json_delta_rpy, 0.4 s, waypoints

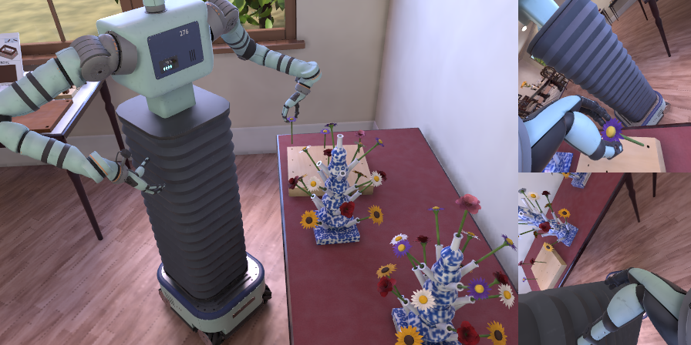R 121 -202 1001, -33 92 -22, 54 -1 -84, 81, tips 13 -10 103, 18 89 104, 3 90 105. L 120 462 906, 0 2 -100, 13 99 2, 36, tips 13 -15 104, 20 -63 105, 5 -64 105. Base. Camera 1135 -684 1781, -59 54 -60, 71 70 -6

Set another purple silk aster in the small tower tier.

{"right": {"position": {"x": 0.1, "y": -0.1, "z": -0.2}, "rotation": {"roll": 0.1, "pitch": 0.1, "yaw": 0.0}, "thumb": {"thumb_x": -0.1, "thumb_y": 0.1, "thumb_z": 0.0}}, "left": {"position": {"x": 51.1, "y": -70.3, "z": 111.8}, "rotation": {"roll": 8.7, "pitch": -3.9, "yaw": -7.5}, "grip": 0.27, "thumb": {"thumb_x": 0.9, "thumb_y": -13.7, "thumb_z": -2.6}, "index": {"index_x": -0.8, "index_y": 6.7, "index_z": -1.0}, "middle": {"middle_x": 0.0, "middle_y": 7.5, "middle_z": -1.8}}, "base": {"forward": -0.1, "left": 0.0, "turn_left": 0.0}}
